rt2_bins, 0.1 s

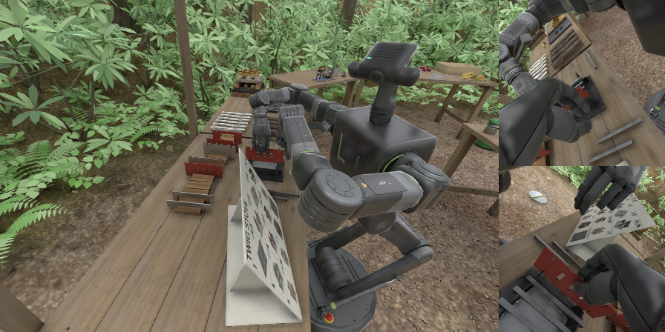R 341 -242 142, -1 15 -99, 11 98 15, 0, tips 16 41 123, 20 53 126, 3 51 124, -12 48 122, -27 48 109. L 288 -97 201, -1 -4 -100, 34 94 -4, 13, tips 15 -33 124, 23 -60 125, 6 -61 126, -10 -40 66, -22 -39 59. Base. Camera 577 596 644, -16 -81 -56, -98 18 4

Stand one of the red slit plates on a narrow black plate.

0 128 128 124 128 128 128 254 128 128 128 128 128 128 128 128 128 128 128 128 128 128 128 128 128 128 128 128 128 222 128 128 128 128 128 128 128 128 128 128 128 128 128 128 128 128 128 128
